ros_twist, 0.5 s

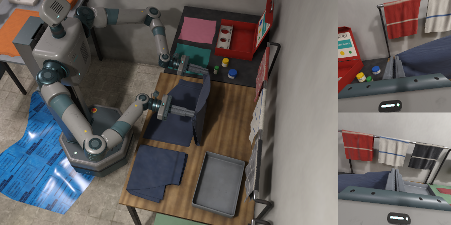R 795 -199 1105, 99 0 -11, 0 -100 0, 2. L 813 189 990, 99 0 -17, 0 -100 0, 6. Base. Camera 902 -1049 2436, -14 53 -84, 97 22 -2

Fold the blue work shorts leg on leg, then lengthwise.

right_twist: {linear: {x: -0.045, y: 0.000, z: -0.039}, angular: {x: 0.00, y: 0.00, z: 0.00}}
right_gripper: {position: 0.000}
left_twist: {linear: {x: -0.033, y: -0.001, z: -0.022}, angular: {x: -0.01, y: -0.04, z: 0.00}}
left_gripper: {position: 0.007}
cmd_vel: {linear: {x: 0.000, y: 0.000}, angular: {z: 0.000}}
